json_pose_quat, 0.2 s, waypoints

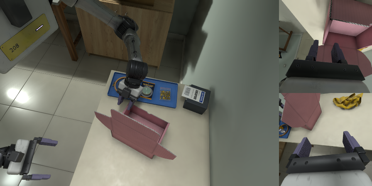R 369 -307 228, 77 39 -50, 45 -89 0, 94. L 475 29 149, -3 -50 -87, 100 -6 0, 40. Base. Camera 650 -309 856, -17 50 -85, 90 42 7
{"right": {"position": [0.369, -0.307, 0.228], "rotation": [0.117, -0.843, -0.199, -0.485], "gripper": 0.094}, "left": {"position": [0.475, 0.029, 0.149], "rotation": [0.177, 0.704, 0.662, -0.188], "gripper": 0.040}, "base": [0.000, 0.000, 0.000]}

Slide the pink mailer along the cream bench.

{"left": {"position": [0.474, 0.022, 0.132], "rotation": [0.176, 0.698, 0.669, -0.188]}}
